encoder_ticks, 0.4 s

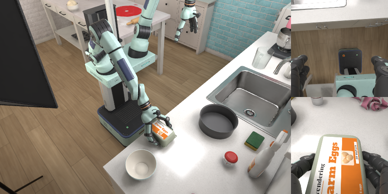R joints -4 39 -17 101 12 -5 67, 779 -314 33, 67 0 -74, 0 -100 0, 101, tips 0 -65 176, 15 60 178, -15 56 178. L joints -24 11 -5 88 -52 107 77, 500 200 348, 0 0 -100, 0 -100 0, 152, tips 0 92 177, 15 -91 178, -15 -91 178. Torso joints 523. Camera 1153 -779 911, -52 49 -70, 70 72 -2
2002,2495,1855,3201,2189,1994,2814,101,0,-65,176,15,60,178,-15,56,178,1770,2171,1991,3047,1455,3268,2924,152,0,92,177,15,-91,178,-15,-91,178,523

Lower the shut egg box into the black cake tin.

2002,2495,1855,3201,2189,1994,2814,82,0,-51,176,15,51,178,-15,44,177,1770,2172,1991,3047,1455,3268,2924,152,0,92,177,15,-91,178,-15,-91,178,523
